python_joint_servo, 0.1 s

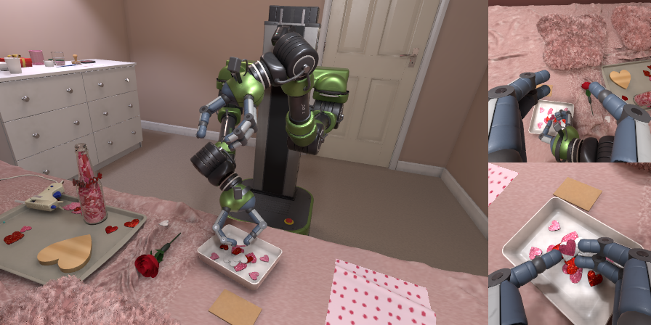R joints -15 56 68 -133 87 -104, 815 72 639, 65 31 -69, 42 -91 0, 17, tips 0 -18 129, 12 18 130, -12 13 130. L joints -8 85 58 45 -94 89, 841 21 921, 74 -19 -64, -25 -97 0, 54, tips 0 36 145, 12 -35 147, -12 -35 147. Torso joints 67. Camera 1303 211 1099, -87 -25 -42, -30 95 5
right.servo_j([-0.255, 0.984, 1.190, -2.318, 1.518, -1.811])
right.gripper.move(0.017)
right.move_thumb(0.000, -0.018, 0.129)
right.move_index(0.012, 0.018, 0.130)
right.move_middle(-0.012, 0.013, 0.130)
left.servo_j([-0.145, 1.489, 1.004, 0.779, -1.645, 1.553])
left.gripper.move(0.054)
left.move_thumb(0.000, 0.036, 0.145)
left.move_index(0.012, -0.035, 0.147)
left.move_middle(-0.012, -0.035, 0.147)
torso.move(0.067)

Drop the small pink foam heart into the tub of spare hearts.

right.gripper.move(0.032)
right.move_thumb(0.000, -0.025, 0.130)
right.move_index(0.012, 0.024, 0.131)
right.move_middle(-0.012, 0.024, 0.131)
left.move_index(0.012, -0.034, 0.147)
